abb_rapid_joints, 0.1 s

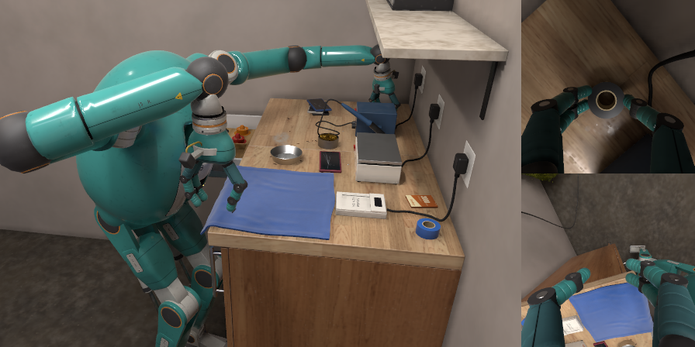R joints 91 101 -45 121 113 -101 -131, 380 -336 318, 0 -1 -100, -100 1 0, 50, tips 0 -34 145, 12 33 146, -12 33 146. L joints 61 83 -30 57 -110 83 -40, 530 683 173, 15 27 -95, 88 -48 0, 43, tips 0 29 145, 12 -30 146, -12 -33 146. Torso joints 423. Base. Camera 757 -944 757, -37 80 -47, 91 41 -1
T_ROB_R: MoveAbsJ [91.1,100.6,-45.4,120.8,113.0,-101.3,-130.9], vmax, fine, tool0;
T_ROB_R: g_MoveTo 49.9;
T_ROB_R: Set_thumb [0.0,-34.2,145.1];
T_ROB_R: Set_index [11.5,32.9,146.1];
T_ROB_R: Set_middle [-11.5,32.9,146.1];
T_ROB_L: MoveAbsJ [61.3,83.0,-30.0,57.1,-110.4,82.7,-40.2], vmax, fine, tool0;
T_ROB_L: g_MoveTo 43.1;
T_ROB_L: Set_thumb [0.0,28.7,145.3];
T_ROB_L: Set_index [11.5,-30.4,146.4];
T_ROB_L: Set_middle [-11.5,-32.7,146.3];
Set_torso [423.4];
Set_base [0.0,0.0,0.0];

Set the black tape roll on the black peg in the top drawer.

T_ROB_R: MoveAbsJ [91.1,100.7,-45.4,120.8,113.0,-101.2,-130.9], vmax, fine, tool0;
T_ROB_R: g_MoveTo 50.3;
T_ROB_R: Set_thumb [0.0,-34.5,145.1];
T_ROB_R: Set_index [11.5,33.3,146.2];
T_ROB_R: Set_middle [-11.5,33.3,146.2];
T_ROB_L: MoveAbsJ [55.5,88.9,-27.6,65.7,-106.9,84.9,-29.2], vmax, fine, tool0;
T_ROB_L: g_MoveTo 28.4;
T_ROB_L: Set_thumb [0.0,16.7,141.9];
T_ROB_L: Set_index [11.5,-17.3,143.7];
T_ROB_L: Set_middle [-11.5,-25.5,144.8];
